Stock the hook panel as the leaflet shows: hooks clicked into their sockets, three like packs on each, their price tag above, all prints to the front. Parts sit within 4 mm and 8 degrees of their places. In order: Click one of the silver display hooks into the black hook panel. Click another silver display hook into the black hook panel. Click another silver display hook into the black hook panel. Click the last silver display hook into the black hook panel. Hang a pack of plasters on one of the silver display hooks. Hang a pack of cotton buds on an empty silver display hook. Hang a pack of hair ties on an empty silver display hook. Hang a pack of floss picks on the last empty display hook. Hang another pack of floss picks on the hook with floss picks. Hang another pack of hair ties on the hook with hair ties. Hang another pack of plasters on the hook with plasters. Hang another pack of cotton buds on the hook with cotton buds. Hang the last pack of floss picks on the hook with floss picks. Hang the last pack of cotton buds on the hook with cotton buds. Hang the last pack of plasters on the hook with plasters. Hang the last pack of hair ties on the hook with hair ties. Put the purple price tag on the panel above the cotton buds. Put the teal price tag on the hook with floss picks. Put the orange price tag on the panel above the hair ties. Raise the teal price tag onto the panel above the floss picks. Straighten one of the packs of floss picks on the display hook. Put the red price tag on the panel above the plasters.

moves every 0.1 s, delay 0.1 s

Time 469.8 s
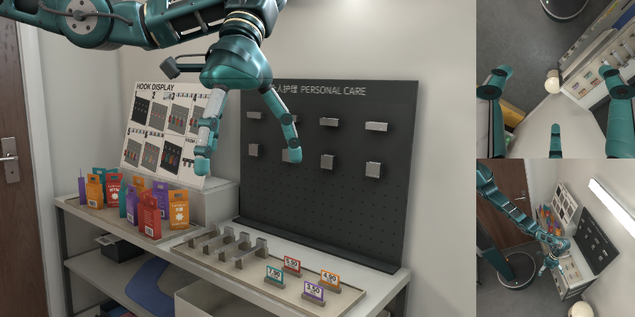C512 R502528390500600500551500586148t500416653i573542653m427542653e446480417

hold
B501500497
B504500489
B509500477
R500500500 B513500465
B517499455
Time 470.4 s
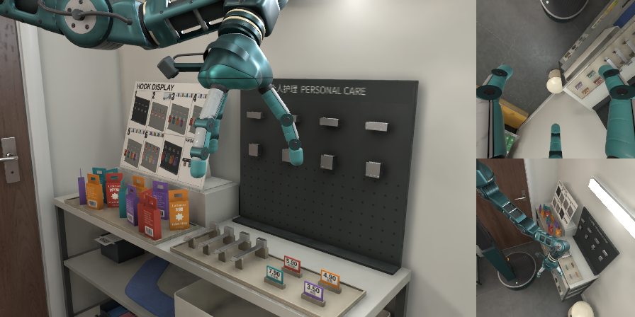C512 R502528386500600500554500584148t500416653i573542653m427542653e447480415

R501501500 B521499445
R501500499 B524499438
B527498431
B529498425
B530498423
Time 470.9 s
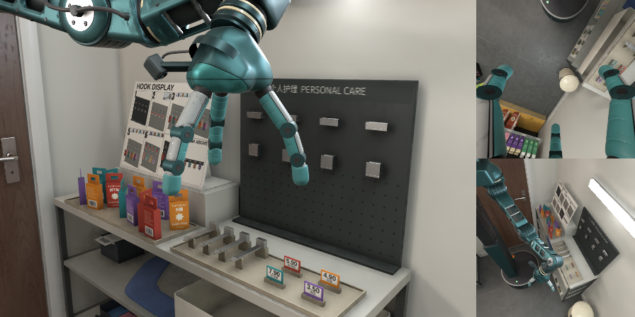C512 R500528363500600500572500570148t500416653i573542653m427542653e453480405

R500501500 B530498421
B530498420
B530498422
B529498425
B527498430
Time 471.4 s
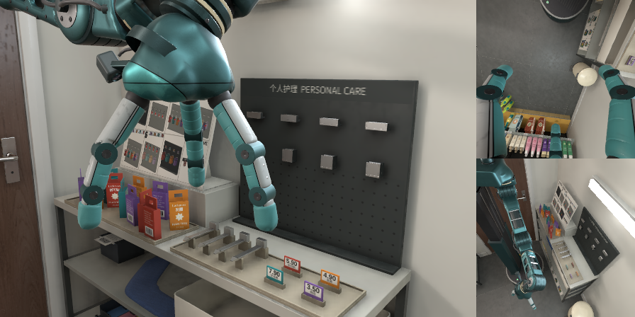C512 R489529337500600500589500546148t500416653i573542653m427542653e456480390

B524498438
R500499500 B521498446
B517499455
B514499465
R499500501 B510499476
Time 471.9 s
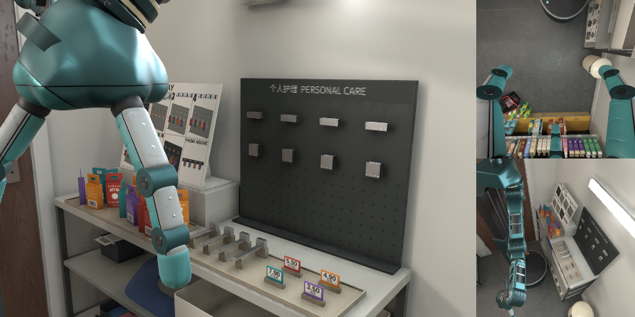C512 R478528320500600500596500526148t500416653i573542653m427542653e456480378

R500500501 B505499487
R501500501
R500499501
hold
hold
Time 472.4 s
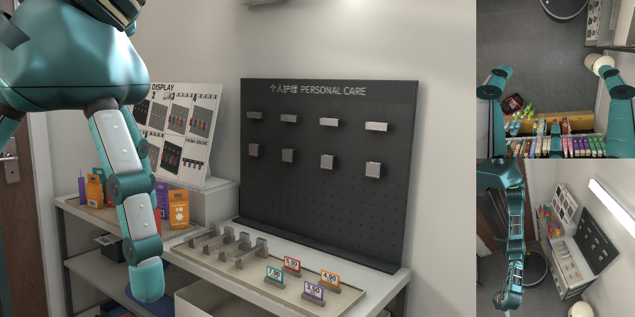C512 R475528318500600500597500523148t500416653i573542653m427542653e456480376

hold
hold
R504503505501497500500t500505500i495497500m505497500 B500500500
R508506511502493501500t500511500i491495500m509495500
R514512521504486502500t500511500i490494500m510494500
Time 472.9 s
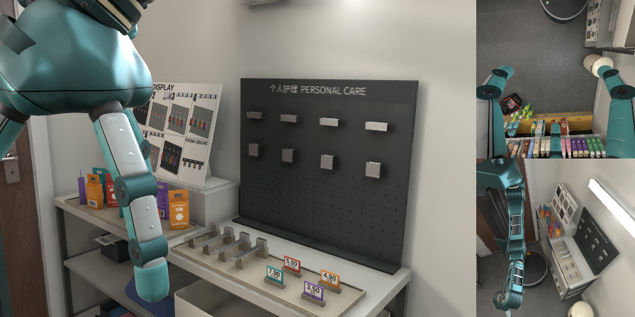C512 R476529319500600501597500526145t500419653i570540653m430540653e456481376

R521518531506480503500t500509500i491495500m509495500
R527524543507474503500t500506500i491495500m509495500
R531526551508470503500t500505500i491495500m509495500
R531526557508468503500t500505500i491495500m509495500
R530525558507468502500t500507500i491495500m509495500
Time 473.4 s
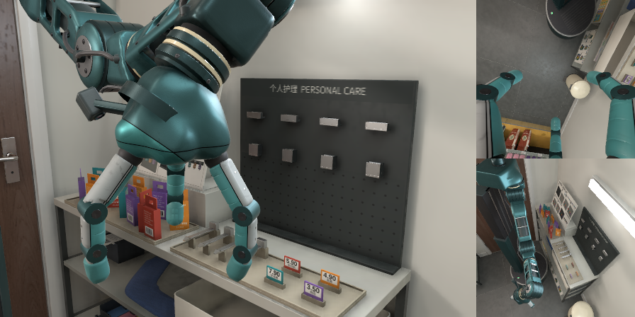C512 R489540340492599511576499565113t500433653i555532653m445532653e461495389

R527524559506468501500t500508500i490495500m510494500
R525522561506469500500t500508500i490494500m510494500
R524522562505468499500t500508500i490494500m510494500
R522521563505468498500t500508500i490494500m510494500
R520520564504468498500t500508500i489494500m511494500
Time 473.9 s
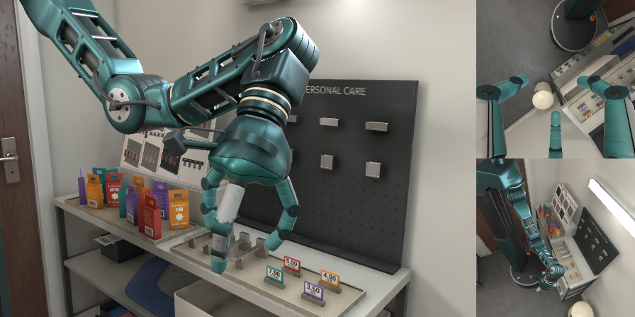C512 R503553373483598513525492596083t500445653i540523653m460523653e463512411

R518519565503468497500t500509500i489494500m511494500
R515518566503467496500t500512500i489494500m511494500
R513517566503466495500t500512500i495497500m505497500
R512516566503466494500t500513500i495497500m505497500
R510515567503466493500t500513500
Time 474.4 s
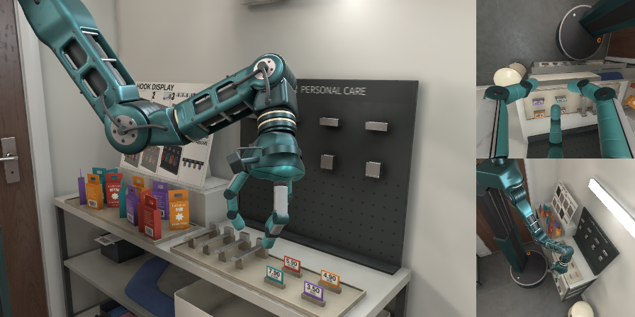C512 R512563408483598506464488592051t500461653i527516653m473516653e456525432

R508514568503467493500t500504499i492495498m508495498
R507513568503467492500t500513495i480489491m519489491
R505512568503467490500t500503499i497499499m502499499
R503511567503468490500t500510498i493496497m507496497
R502509560503472491500t500497502i511506504m490506504
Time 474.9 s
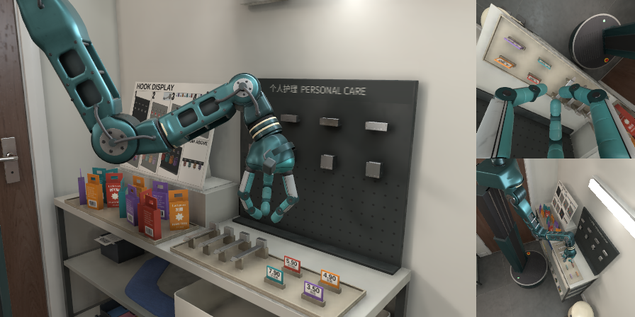C512 R516570444495600502415494553023t500475651i515509649m485509649e443532445

R501507550503476491500t500497502
R500505535503483493500
R500502522502490496500
R501501510501496498500
R501500503501499499500
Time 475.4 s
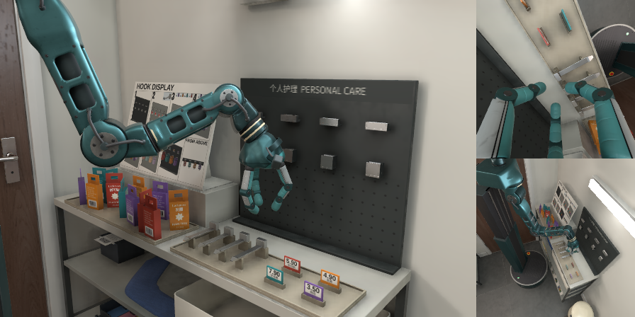C512 R516572465505600505402504522037t500473653i523514652m477513652e435535450

hold
R500500499
hold
hold
R500503499
R499507499
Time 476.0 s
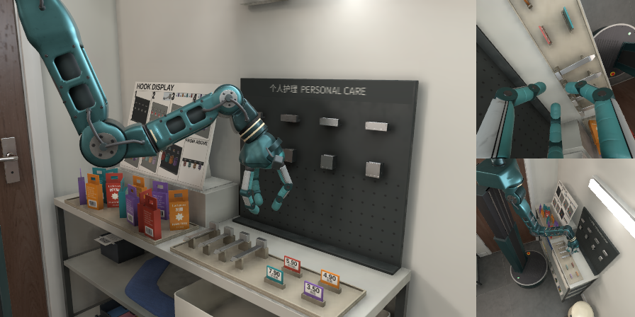C512 R516572465505600506402504522038t500473653i524514652m477513652e435535450

R498514498
R497520498
R495524497
R495526497
R496526497501500499500
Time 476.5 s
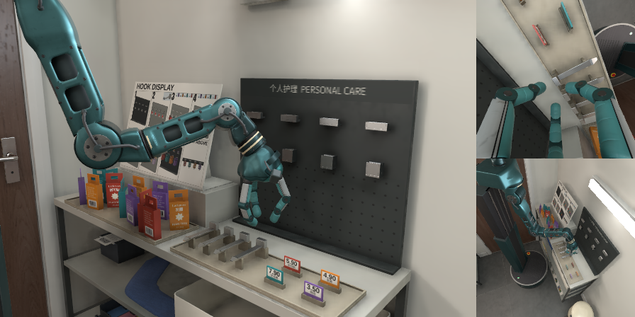C512 R515581464505600506402504522038t500473653i524514652m477513652e432536449

R496524498
R498521499
R499518500
R499512500
R500505500
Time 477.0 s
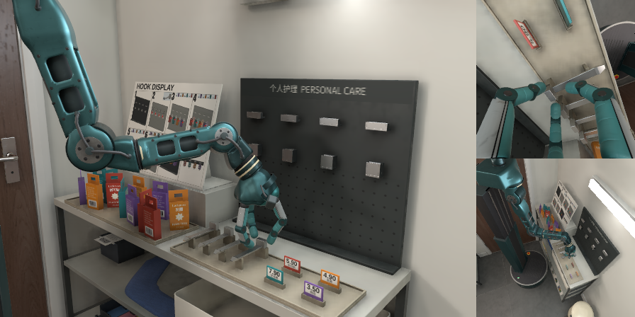C512 R514593463506600507402504522038t500473653i524514652m477513652e429537448

R500503500
hold
Ri501501502
Rt500506500i498499502m504498501
Rt500511500i493496502m509495501
Rt500502500i498499501m502499500
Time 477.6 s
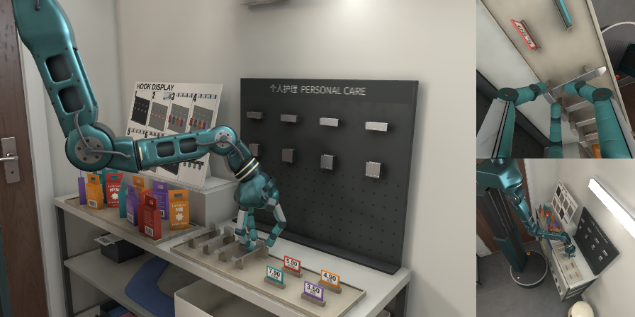C512 R513593463506600506402504522033t500476653i522513652m478513653e429537448

Rt500504498i494496498m506497497
Rt500509495i489494494m511494493
Rt500513494i486492493m516491492
Rm514492493
Rt500512495i493496497
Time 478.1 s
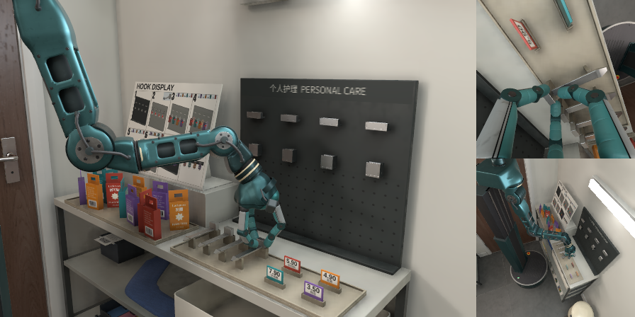C512 R514594463506600506402504522017t500480651i509505647m482510651e429537448

Ri497498499m514492493
hold
hold
R500495501
R500488501
R502480500
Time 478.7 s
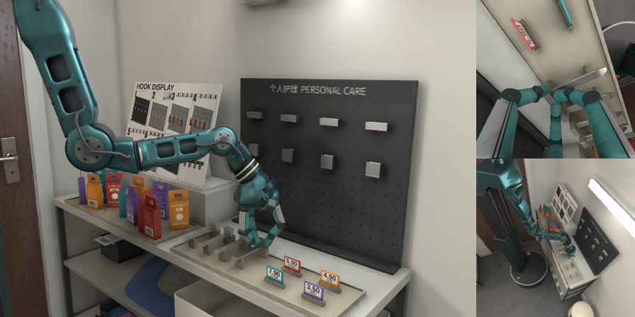C512 R513593463506600507402504522014t500480651i505503645m482510651e429537448

R504475500
R512475499500500499500
R522476497501500499500
R534470494502501498500
R542463492503501497500
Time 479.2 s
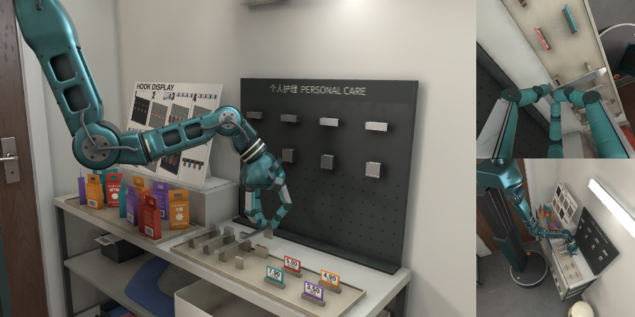C512 R518581463507599507403505522014t500480652i505503645m482510651e434535448

R546457490504501497500
R547453488504501497500
R547449486504500496500
R545449486505500496500
R545450487505499495500
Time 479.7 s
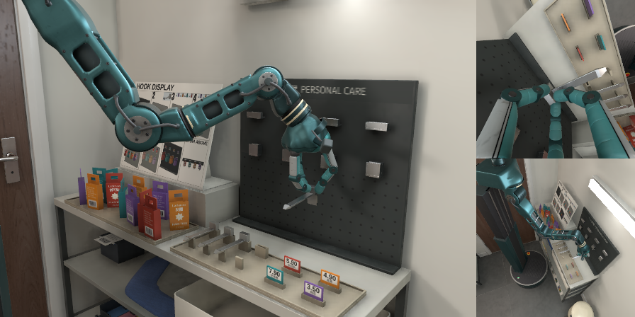C512 R543558457513598514403509524014t500480652i505503645m482510651e456525448

R545452489505499495500
R541460493505499495500
R536470498505499495500
R525483501504499496500
R514492502
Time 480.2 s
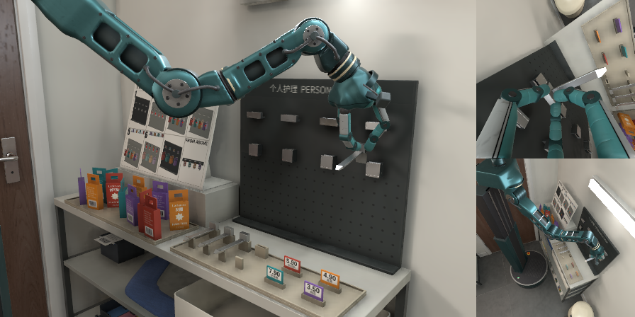C512 R566536453520595523404515523014t500480652i505503645m482510651e476508443

R506497502
R502499501500500499500
hold
hold
R500500500
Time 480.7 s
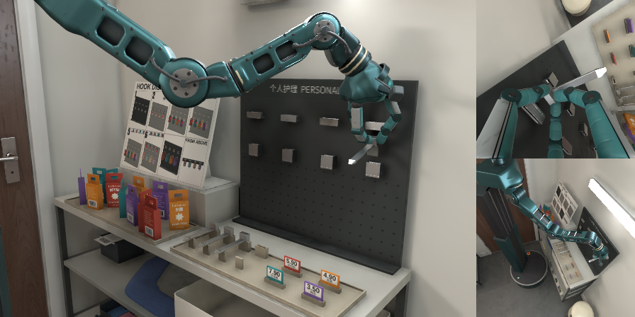C512 R570533453522594525404516523014t500480652i505503645m482510651e478505443

R500501501
R501503503
R502504504499500500500
R502504503
R502504503499499499500
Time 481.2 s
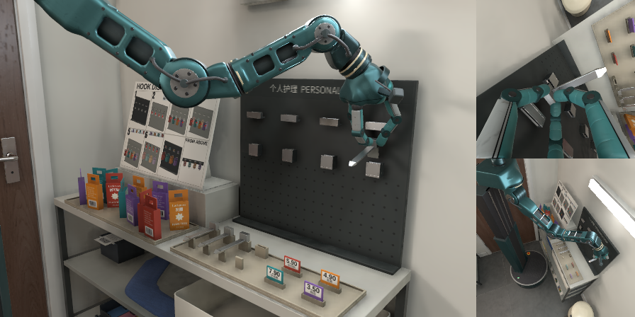C512 R570535454522594524404517523014t500480652i505503645m482510651e478505444

R502504504499499499500
R501505504498500500500
R502504503
R502504503499500501500
R502504503498500502500
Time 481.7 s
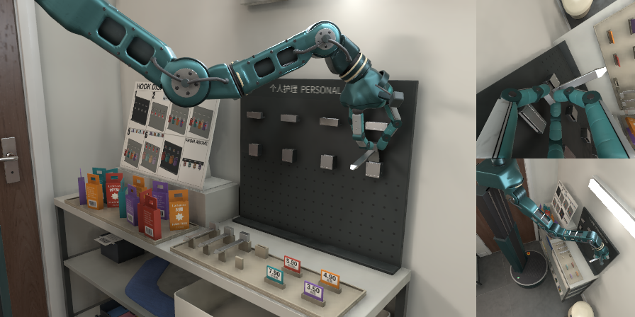C512 R571537456522595522404518522014t500480652i505503645m482510651e478505445

R503504503497500503500
R503504503497500503500
R502505503497500503500
R503504504498500502500
R503503504498500502500
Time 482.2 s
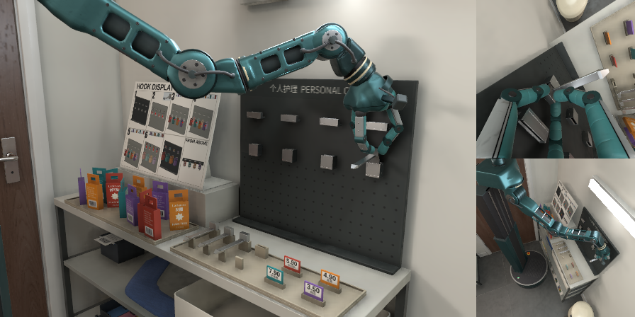C512 R572540457517597517403513521014t500480651i505503645m482510651e481501447

R501504502
R501505501
R500507501
R500506501m513491494
R500506501
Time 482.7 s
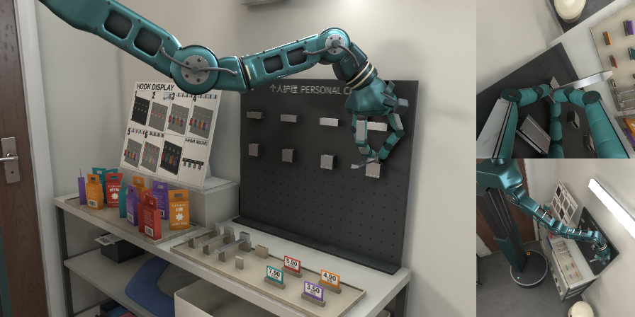C512 R573542458516597516403512521014t500480651i505503645m482510651e482499448

R500506501
R500505501
R500505501
R500506501
hold
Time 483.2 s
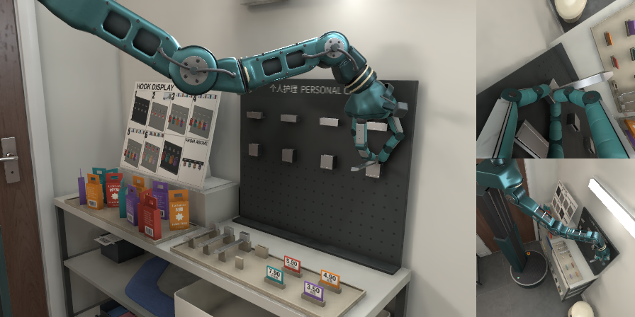C512 R573544458516597516403513521014t500480651i505503645m482510651e482500448

hold
R500503502
R500501502
R500499502
R500498502
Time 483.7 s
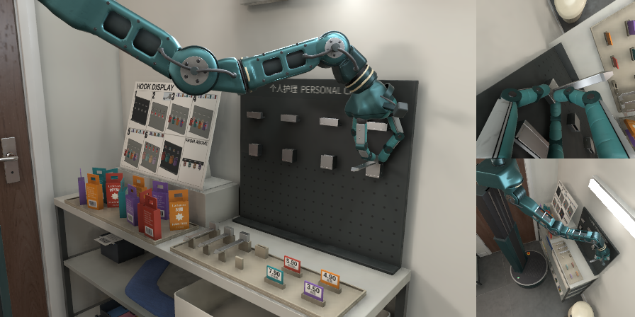C512 R573543458516597516403512521014t500480651i505503645m482510651e482500448

R500498502
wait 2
Rt500506497m507496497
Rt500501500m501500500
Rt500499500i501501500m499500500
Rt500499500i502501500m499501500
Rt500498499i503502500m498501499
R500499501m498501500
Rm498501500
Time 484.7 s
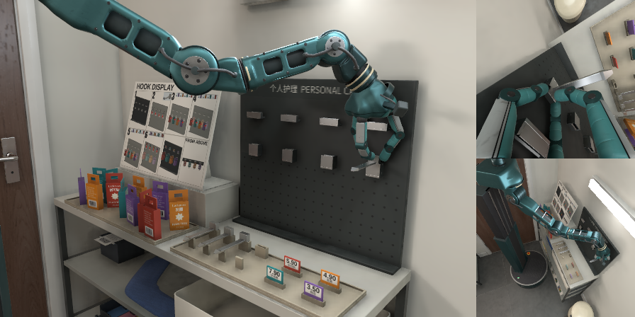C512 R573543458516597516403512521019t500477652i506504645m481511652e482499448

Rt500499500m499500500
R497498497
R493495492
R488491488500500499500
R482486485501500498500t500501500i505503503
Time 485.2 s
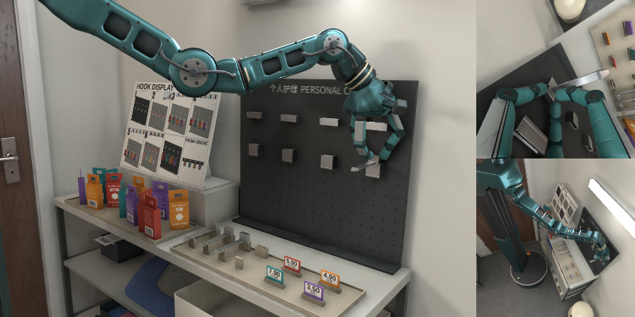C512 R572542457516597516403513520022t500475652i508504645m479512652e481501447

R475487491502500498500t500498500i511506505m498501500
R469494503502501498500t500498501i512507506m497501501
R462508515501501500500i510506504
R455525524499500502500t500499501i506504503
R451538527497500504500t500499500i504502501
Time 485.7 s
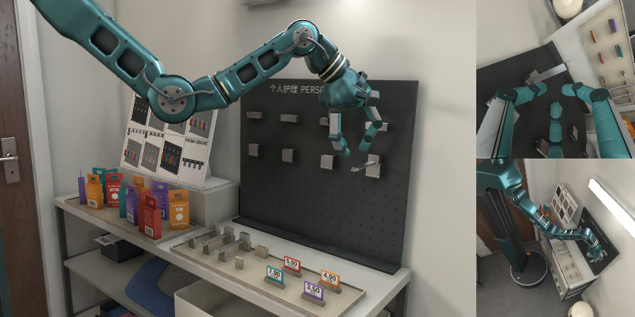C512 R558539456520596518404516522034t500474652i519511651m477513652e470514446

R451544525496500505500
R451546521496500506500
R451546517496500506500
R450546513496500505500
R449545511496500505500
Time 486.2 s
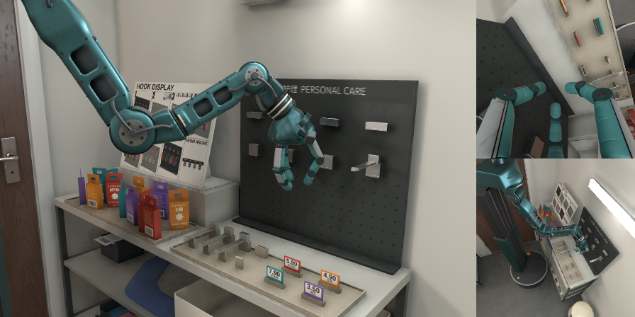C512 R531561468512599512403509521037t500473652i523513652m477513652e447530451

R450541508496500504500
R456535505497500503500
R465527502
R476517501
R487509500
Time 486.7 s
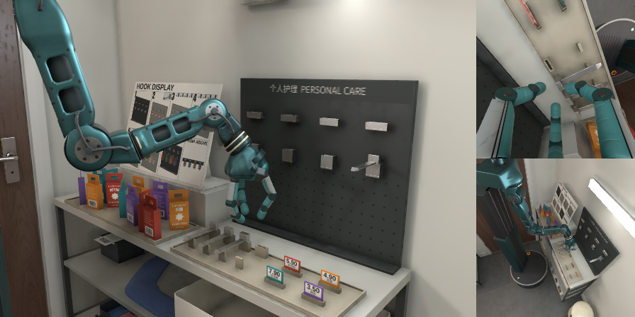C512 R507581471506600506402505521037t500473652i523513652m477513652e425537449

R495504500500500501500
hold
hold
hold
R501506500
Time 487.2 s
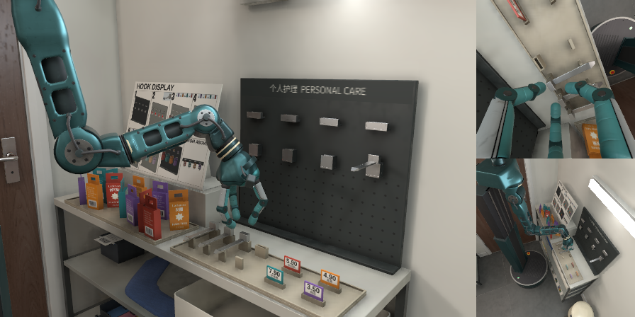C512 R503584471506600506402504521037t500473652i523513652m477513652e422538448

R501514500
R501521501
R501524502
R501518501
R501509501
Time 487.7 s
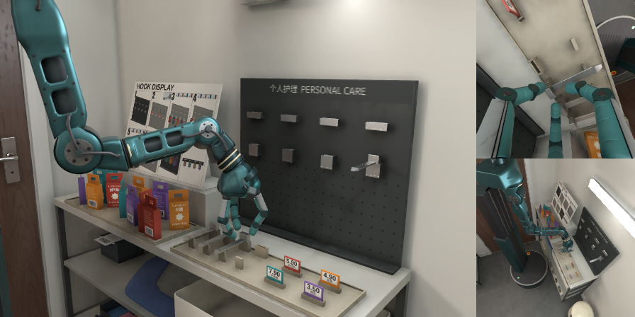C512 R504592472505600506402504521037t500473652i523513652m477513652e422538448

R500503500i501500501
hold
R500502500501501500500
Rt500503500i500500501m502499500
Rt500508500i495497501m507496500
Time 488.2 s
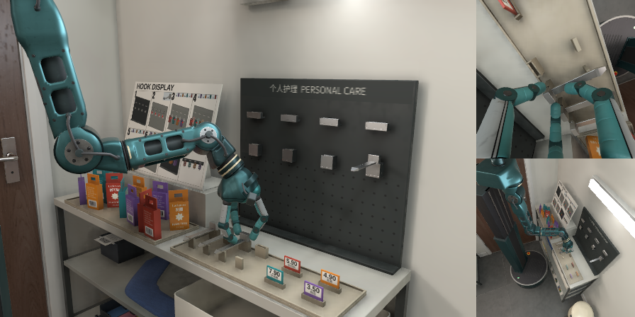C512 R504593472506600506402504521037t500473652i522513652m477513652e422538448

Rt500504500i499499501m502499500
Rt500504498i494497498m506496497
Rt500508496i488493495m511494494
Rt500512494i484491492m516491492
Ri488493494m514492493
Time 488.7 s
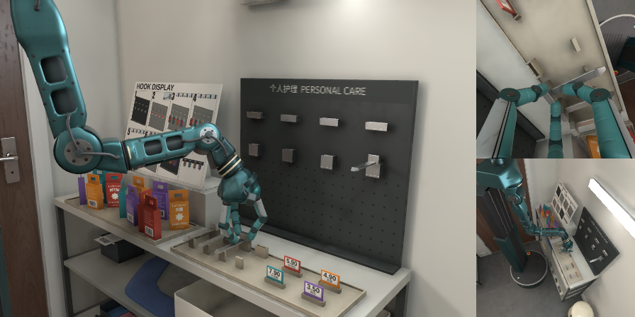C512 R504594472506600506403504522024t500478651i517510650m482510651e422538448

Rt500511496
Ri498499500
hold
hold
R500495501
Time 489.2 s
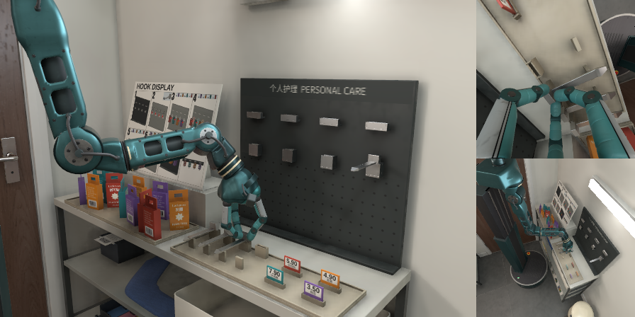C512 R504594472506600507403504522015t500479651i505503645m483510651e422538448

R500488501
R502480500
R504475500
R511474501501500499500
R519473501
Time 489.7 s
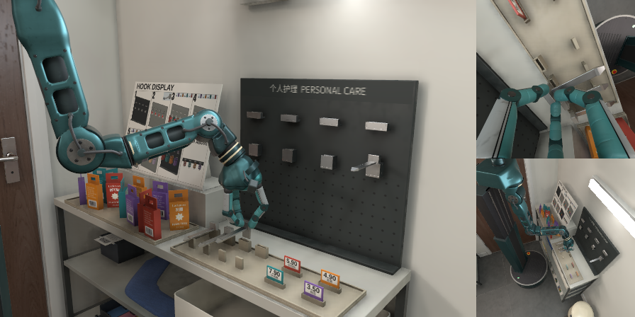C512 R505585472506600507403504522015t500479652i505503645m483510651e423538448

R530467501502501497500
R538459501504501496500
R542452500505501495500
R543447499505501494500
R543446497505501493500
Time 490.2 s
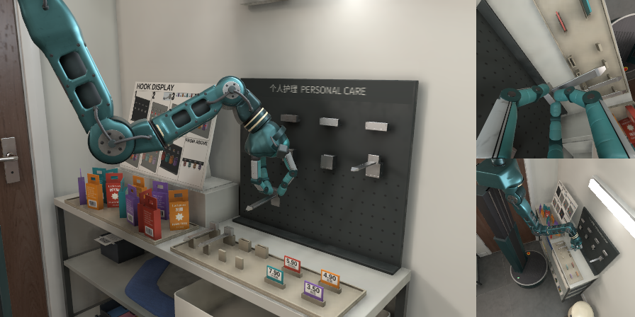C512 R524564473513598513403510524015t500479652i505503645m483510651e438534452

R542446496505500493500
R540450498505499494500
R537457501505498495500
R530471504505497498500
R522483506503497500500
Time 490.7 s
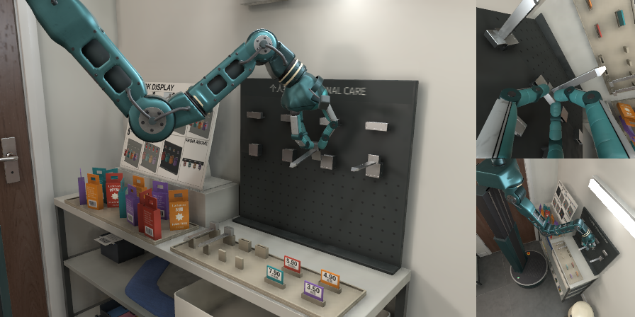C512 R545538472523595522404517524015t500479652i505503645m483510651e459523453

R512493505502498500500
R504498502
hold
R500500500
hold
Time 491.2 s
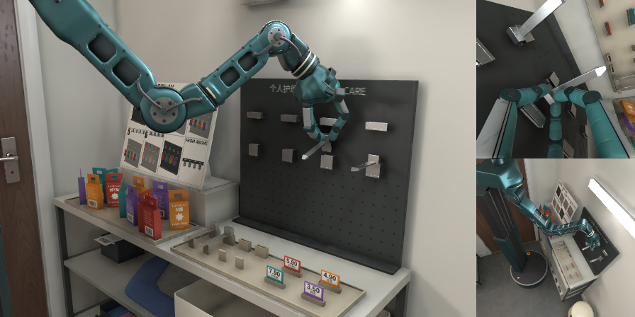C512 R549535474522594525404516521015t500479652i505503645m483510651e465518453

hold
Rt500511495m512492494
R500502502499501500500
R501503503498502500500
R501504503497501501500
R502504503497501501500
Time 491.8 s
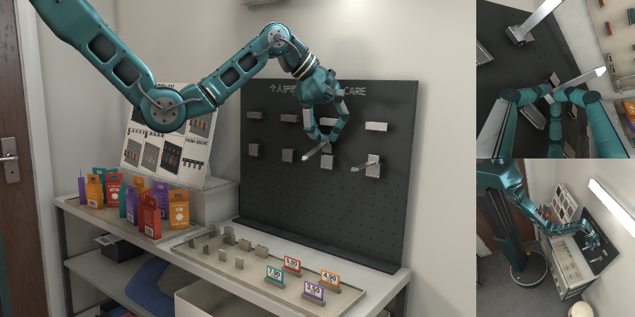C512 R550536474522595524404517523015t500479652i505503645m483510651e465518454

R502505503497501502500
R503505503497500502500
R503504503497500503500
R503504503497500503500
R502504503498500502500
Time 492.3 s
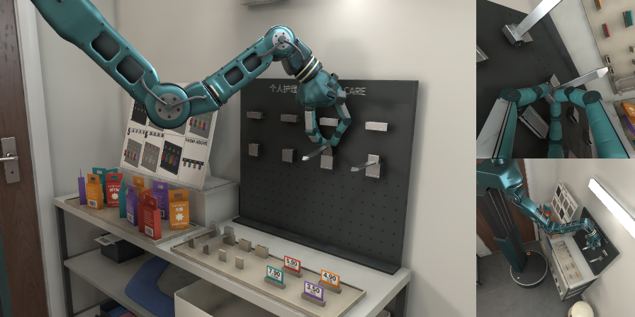C512 R551539476519597518404514523015t500479651i505503645m483510651e466516456

R502504503498500501500
R501505502499500501500
R501506501
R500506500
R500506500
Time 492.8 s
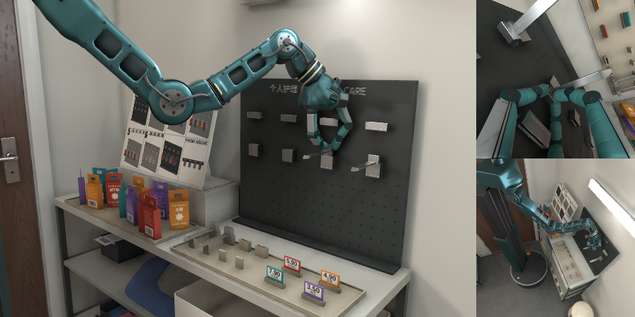C512 R552541477516597516403512522015t500479651i505503645m483510651e468515457

R500506500
R500506501
R500504501
R500504500
hold
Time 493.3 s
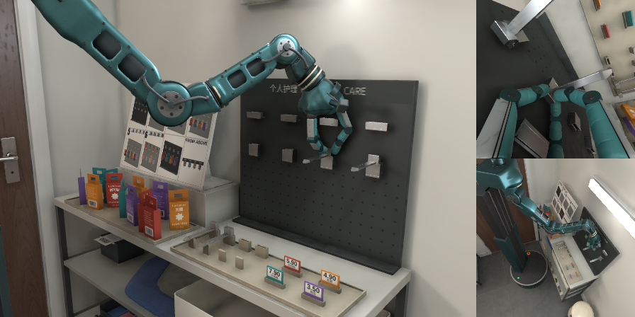C512 R552543477516597516403513522015t500479651i505503645m483510651e467516457

hold
hold
R500501501
R500499501t500511495m512492494
R500498501m512492494
